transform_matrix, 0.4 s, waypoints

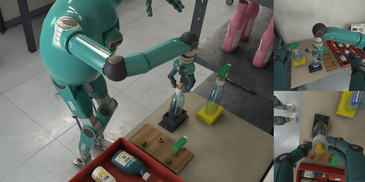R 545 -148 216, 0 1 -100, 100 -3 0, 28, tips 0 -23 145, 12 22 146, -12 22 146. L 406 -46 494, 71 -56 -42, -60 -80 5, 126, tips 0 75 145, 12 -74 147, -12 -74 147. Base. Camera 723 -1152 1090, -26 69 -68, 92 40 6
right matrix: 0.026 1.000 0.002 0.545 1.000 -0.027 0.009 -0.148 0.009 0.002 -1.000 0.216; gripper: 0.028; thumb: 0.000 -0.023 0.145; index: 0.012 0.022 0.146; middle: -0.012 0.022 0.146
left matrix: 0.367 -0.595 0.715 0.406 -0.219 -0.802 -0.556 -0.046 0.904 0.047 -0.425 0.494; gripper: 0.126; thumb: 0.000 0.075 0.145; index: 0.012 -0.074 0.147; middle: -0.012 -0.074 0.147
base: 0.000 0.000 0.000

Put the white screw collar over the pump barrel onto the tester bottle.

right matrix: 0.026 1.000 0.002 0.545 1.000 -0.026 0.009 -0.148 0.009 0.002 -1.000 0.214; gripper: 0.013; thumb: 0.000 -0.002 0.137; index: 0.012 0.005 0.140; middle: -0.012 0.005 0.140
